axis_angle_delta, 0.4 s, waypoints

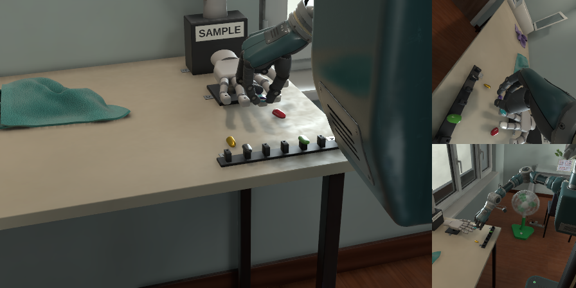R 563 54 94, 33 4 -94, 5 100 6, 5, tips 19 30 126, 25 53 124, 5 46 118, -9 33 67, -20 34 60. Base. Camera -444 301 534, 88 -15 -46, -17 -98 -2

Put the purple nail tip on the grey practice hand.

position: 5.7 3.5 0.7; rotation: 0.09 0.99 0.07 8.1; gripper: 0.3; thumb: -0.2 0.1 0.0; index: -0.7 -0.2 0.1; middle: 0.0 0.0 0.0; ring: 0.0 0.0 0.0; little: 0.0 0.0 0.0
base: 0.0 0.0 0.0
